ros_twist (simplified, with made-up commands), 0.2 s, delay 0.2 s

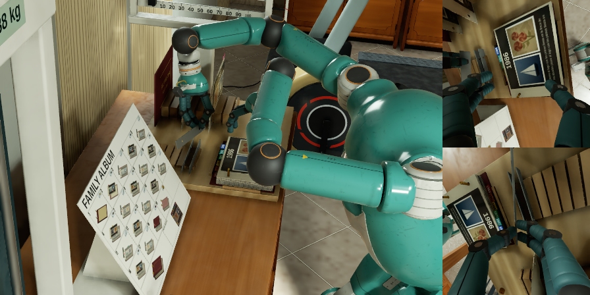R 492 -310 112, -17 21 -96, 80 -54 -26, 0, tips 0 -7 144, 12 7 146, -12 6 146. L 373 -200 136, 22 -29 -93, -78 53 -35, 88, tips 0 58 146, 12 -47 147, -12 -47 147. Base. Camera 691 1389 1104, -13 -84 -53, -99 12 5

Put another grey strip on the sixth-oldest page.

right_twist: {linear: {x: -0.063, y: 0.037, z: 0.028}, angular: {x: 0.27, y: 0.31, z: -0.49}}
right_gripper: {position: 0.000}
right_thumb: {thumb_x: 0.000, thumb_y: 0.000, thumb_z: 0.000}
right_index: {index_x: 0.000, index_y: 0.000, index_z: 0.000}
right_middle: {middle_x: 0.000, middle_y: 0.000, middle_z: 0.000}
left_twist: {linear: {x: 0.051, y: 0.003, z: 0.027}, angular: {x: -0.27, y: -0.32, z: -0.37}}
left_gripper: {position: 0.056}
left_thumb: {thumb_x: 0.000, thumb_y: -0.032, thumb_z: 0.000}
left_index: {index_x: 0.000, index_y: 0.036, index_z: 0.000}
left_middle: {middle_x: 0.000, middle_y: 0.037, middle_z: 0.000}
cmd_vel: {linear: {x: 0.000, y: 0.000}, angular: {z: 0.00}}
